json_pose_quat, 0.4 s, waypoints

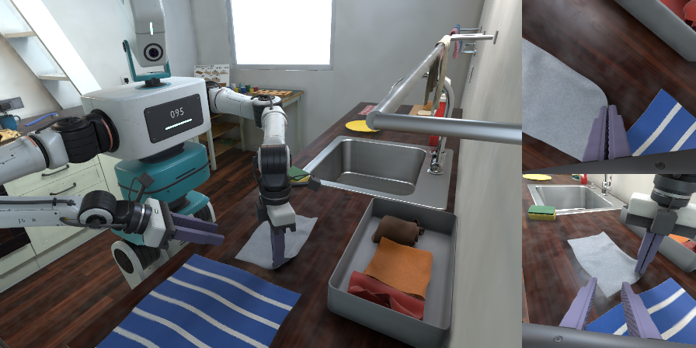R 381 -149 1001, 46 71 -53, 84 -54 0, 41. L 520 -87 940, 0 0 -100, 73 -68 0, 2. Base. Camera 823 -566 1444, -52 73 -44, 83 55 -6
{"right": {"position": [0.381, -0.149, 1.001], "rotation": [0.232, -0.769, -0.417, -0.426], "gripper": 0.041}, "left": {"position": [0.520, -0.087, 0.940], "rotation": [0.001, 0.917, 0.399, -0.001], "gripper": 0.002}, "base": [0.000, 0.000, 0.000]}

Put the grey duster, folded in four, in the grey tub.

{"left": {"position": [0.475, -0.044, 1.016], "rotation": [0.000, 0.917, 0.399, -0.001], "gripper": 0.000}}
